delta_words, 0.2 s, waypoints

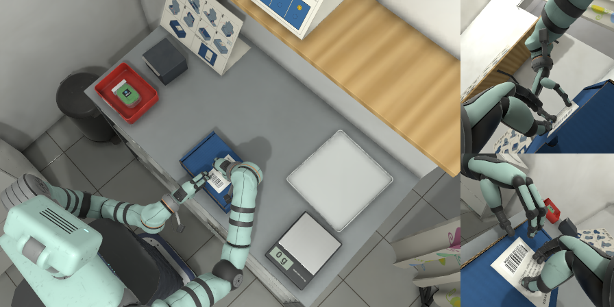R -68 1428 410, 0 100 0, -68 -1 74, 36, tips 12 15 104, 17 63 105, 3 64 106. L -126 1407 380, 61 56 56, -42 83 -37, 29, tips 13 -19 105, 17 -60 105, 4 -60 106. Base. Camera 1511, -3 95 32, 100 3 0

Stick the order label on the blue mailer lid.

R left 4 down 4 near 4 tipnear 1 open 1t500499501i501501500m500502501 L left 39 up 16 away 33 tipnear 3 cw 3 tipleft 4 open 11t499506500i500495500m500494500 B500500500
